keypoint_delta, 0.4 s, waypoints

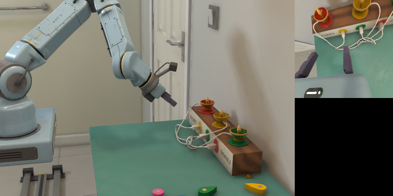R 77 400 1200, 73 67 14, 19 0 -98, 72. Camera 533, 0 31 95, 100 1 0

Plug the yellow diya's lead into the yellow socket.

done
